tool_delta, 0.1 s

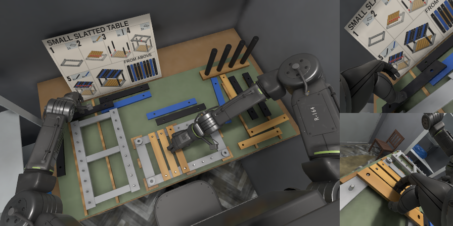R 48 798 174, -10 99 -5, -93 -11 -36, 26, tips 12 22 104, 20 61 105, 5 61 105, -9 36 47, -18 35 43. L -358 749 340, 0 100 0, 35 0 -94, 38, tips 13 -14 104, 20 -65 105, 6 -64 105, -9 -34 55, -19 -34 49. Base. Camera 847, 2 92 38, 100 -2 0

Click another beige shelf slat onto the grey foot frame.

R500500498501500500502t500500500i500502500m500502500r500500500l501499501 L500500500500500500499t500500500i500500500m500500500r500500500l500500500 B500500500
